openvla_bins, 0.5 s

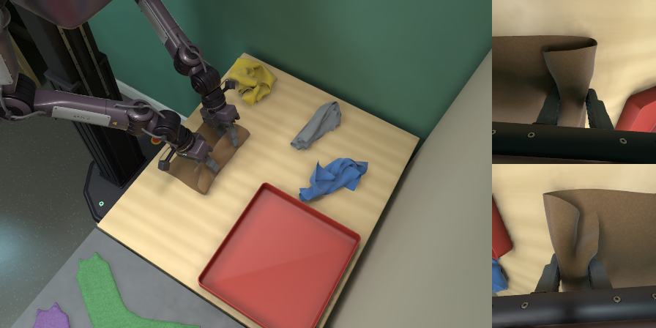R -104 8 1286, 49 52 70, -74 -17 65, 31. L -48 -71 1330, 31 78 55, 74 17 -65, 31. Base. Camera 1957, 2 -48 -88

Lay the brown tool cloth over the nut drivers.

126 127 129 116 143 119 65 126 127 129 118 143 118 66 128 128 128
